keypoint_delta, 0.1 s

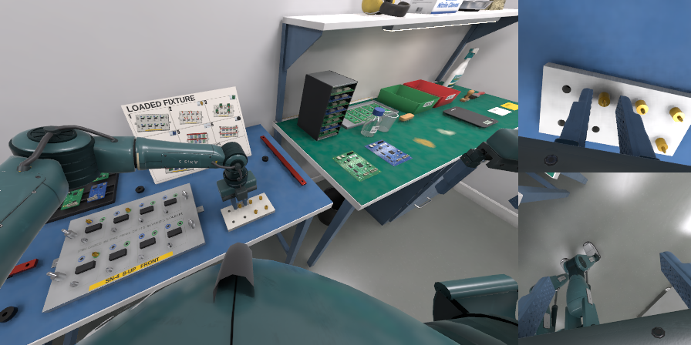R 420 262 199, 0 100 0, 96 -1 -29, 110. L -66 497 336, 0 100 -1, 90 0 43, 26. Base. Camera 531, 0 72 70, 100 0 0

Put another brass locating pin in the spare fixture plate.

R500500500500500500500500500 L500506499477500491523500513 B500500500
